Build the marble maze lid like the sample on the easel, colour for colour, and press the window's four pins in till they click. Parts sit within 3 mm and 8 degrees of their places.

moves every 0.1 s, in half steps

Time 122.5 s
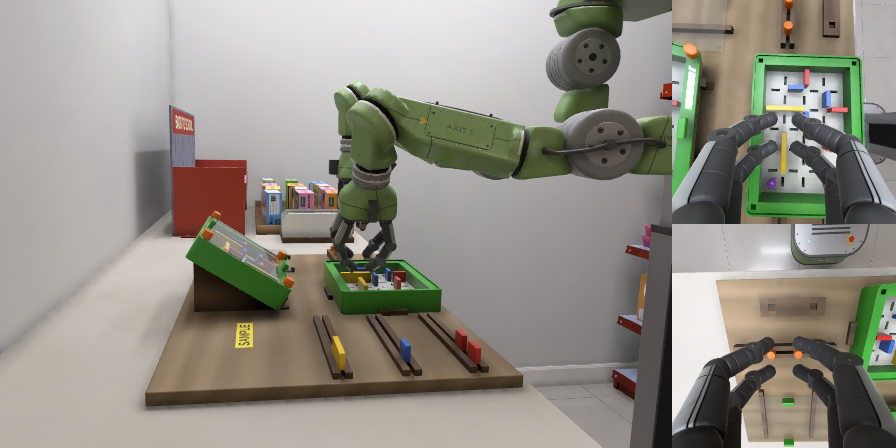C508 R513542542500600500515500401020t518482647i518518647m482518647r482482646e586505538 L514549480493591542599500516015t518516647i518485647m482485647r482516647e595499445

L496498459
L495498441
L490500417
L487500400
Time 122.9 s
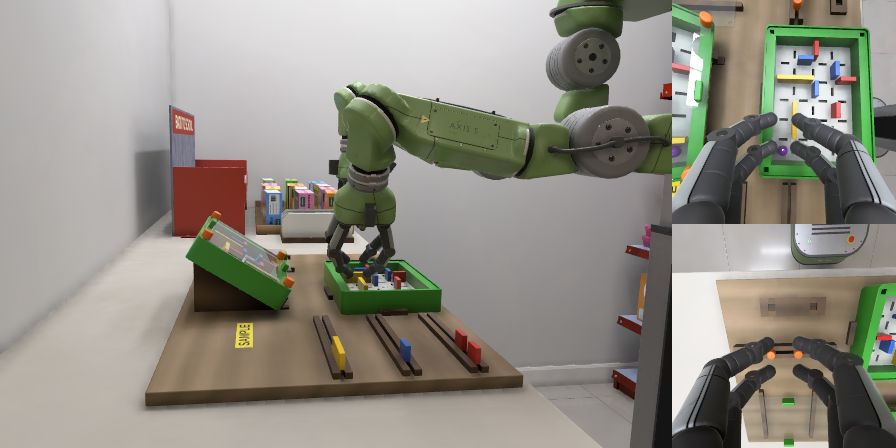C508 R513543542500600500515500401020t518482647i518518647m482518647r482482646e586505538 L512548468493591542599500516015t518516647i518485647m482485647r482516647e594498440

L487500385
L485498377
L483498374
L483498374
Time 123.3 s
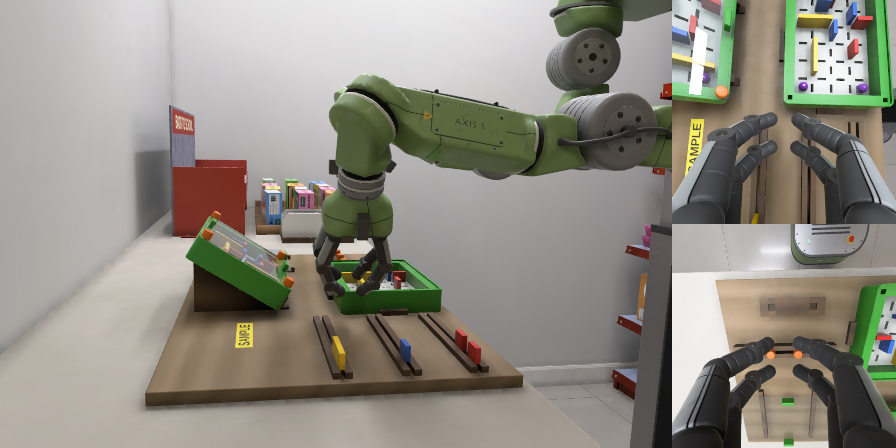C508 R513542542500600500515500401020t518482647i518518647m482518647r482482646e586505538 L508549438493590542599500515015t518516647i518485647m482485647r482516647e589495429

L486498381
L487498391
L490500411
L492502429
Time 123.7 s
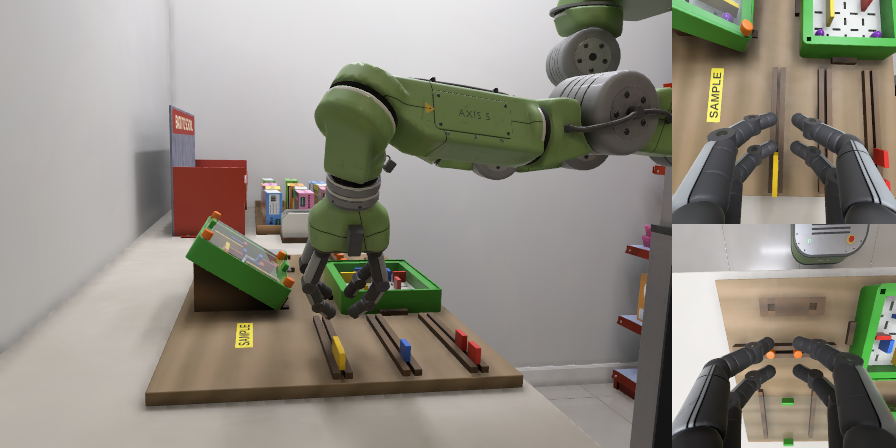C508 R513542542500600500515500401020t518482647i518518647m482518647r482482646e586505538 L505549418494590542599500515015t518516647i518485647m482485647r482516647e582490417

L496510451
L497516470
L500516485
L501510498
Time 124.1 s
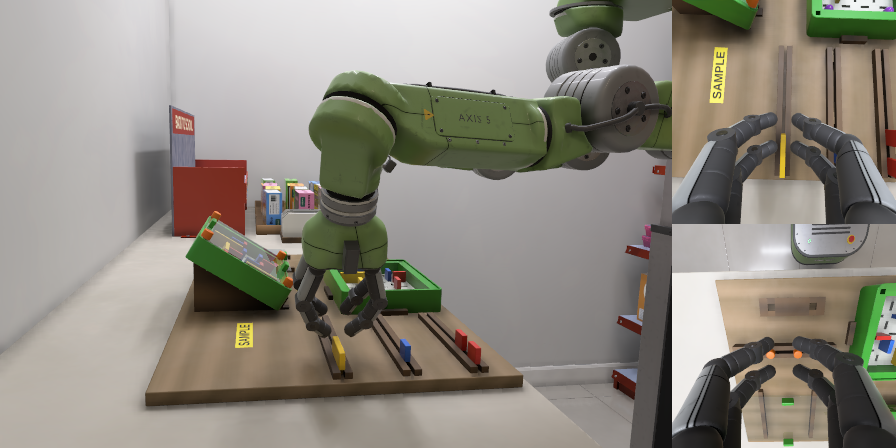C508 R513542542500600500515500401020t518482647i518518647m482518647r482482646e586505538 L504552410494590542599500515015t518516647i518485647m482485647r482516647e580489413

hold
hold
hold
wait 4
L503498503
